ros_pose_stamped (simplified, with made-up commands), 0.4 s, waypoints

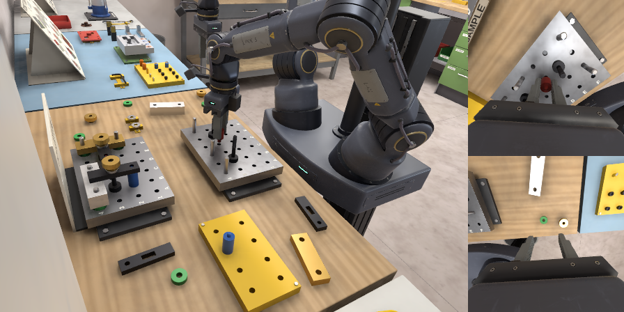R 285 -383 172, 0 0 -100, 0 -100 0, 50. L 380 -71 84, 1 0 -100, -79 -62 -1, 20. Base. Camera 733 600 540, -42 -70 -57, -88 46 8
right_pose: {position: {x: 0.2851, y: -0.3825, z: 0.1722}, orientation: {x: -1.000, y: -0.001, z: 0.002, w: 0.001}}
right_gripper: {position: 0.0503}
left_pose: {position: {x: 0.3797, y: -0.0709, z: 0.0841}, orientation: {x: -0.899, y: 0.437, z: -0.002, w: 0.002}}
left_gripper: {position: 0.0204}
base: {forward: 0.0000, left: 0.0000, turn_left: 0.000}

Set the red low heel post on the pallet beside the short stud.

right_pose: {position: {x: 0.2856, y: -0.3823, z: 0.1716}, orientation: {x: -1.000, y: 0.000, z: 0.000, w: 0.000}}
left_pose: {position: {x: 0.3805, y: -0.0705, z: 0.0786}, orientation: {x: -0.901, y: 0.433, z: 0.000, w: 0.000}}
left_gripper: {position: 0.0000}
base: {forward: 0.0008, left: -0.0004, turn_left: 0.000}
